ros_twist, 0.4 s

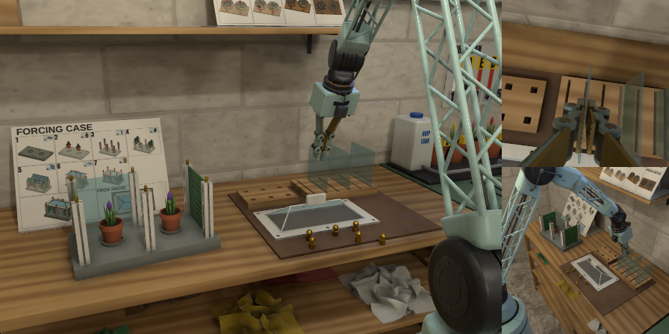R 543 -625 150, 26 -22 -94, -65 -76 0, 2. Camera 74 658 550, 47 -83 -32, -87 -49 1

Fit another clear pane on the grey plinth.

twist: {linear: {x: 0.004, y: 0.005, z: 0.099}, angular: {x: 0.00, y: 0.00, z: 0.00}}
gripper: {position: 0.000}
